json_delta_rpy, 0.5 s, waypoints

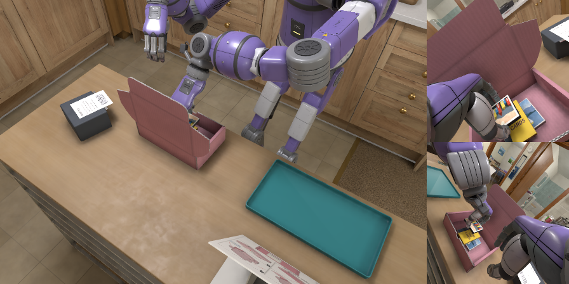R 437 -221 213, 9 6 -99, 79 61 11, 36, tips 15 21 124, 21 73 125, 4 72 125, -13 73 121. L 508 -62 102, -1 1 -100, -99 -14 0, 47, tips 16 -16 124, 21 -78 125, 4 -78 125, -13 -77 121. Base. Camera 945 483 864, -45 -43 -79, -69 72 0

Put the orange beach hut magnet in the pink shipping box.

{"right": {"position": {"x": 0.1, "y": 0.0, "z": -0.8}, "rotation": {"roll": 0.1, "pitch": 0.0, "yaw": 0.0}, "thumb": {"thumb_x": 0.6, "thumb_y": -0.2, "thumb_z": -0.8}, "index": {"index_x": 0.5, "index_y": 0.6, "index_z": 0.3}, "middle": {"middle_x": 0.5, "middle_y": -0.2, "middle_z": -0.3}, "ring": {"ring_x": 0.0, "ring_y": -0.5, "ring_z": 0.0}}, "left": {"position": {"x": 6.9, "y": -11.8, "z": -57.9}, "rotation": {"roll": -0.2, "pitch": -0.4, "yaw": 0.4}, "grip": 0.34, "thumb": {"thumb_x": -1.0, "thumb_y": -17.0, "thumb_z": -3.0}, "index": {"index_x": -0.2, "index_y": 10.2, "index_z": -1.6}, "middle": {"middle_x": 0.1, "middle_y": 5.1, "middle_z": -0.9}, "ring": {"ring_x": 0.7, "ring_y": 1.8, "ring_z": 0.2}}, "base": {"forward": 0.1, "left": 0.5, "turn_left": 0.0}}
